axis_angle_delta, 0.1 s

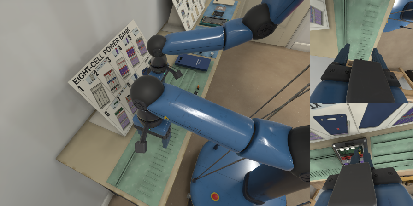R 502 -41 56, 1 0 -100, 0 -100 0, 16. L 402 218 128, 0 0 -100, -100 1 0, 69. Base. Camera 270 422 626, 30 -53 -79, -91 -42 -7

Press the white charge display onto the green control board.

right position: -2.9 -1.4 0.8; rotation: 0.01 0.01 -1.00 0.5; gripper: 3.6
left position: 0.0 0.0 0.0
base: 0.0 0.0 0.0
